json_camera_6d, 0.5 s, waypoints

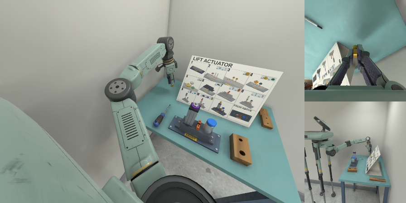R 135 -135 702, 27 67 69, -15 -68 72, 10. Base. Camera 484, 0 -73 -68
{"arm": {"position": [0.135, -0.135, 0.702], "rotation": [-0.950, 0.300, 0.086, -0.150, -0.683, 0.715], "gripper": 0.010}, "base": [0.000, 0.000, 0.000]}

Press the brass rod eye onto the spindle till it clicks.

{"arm": {"position": [0.155, -0.077, 0.515], "rotation": [-0.928, 0.030, 0.372, 0.262, -0.657, 0.706], "gripper": 0.000}, "base": [0.000, 0.000, 0.000]}
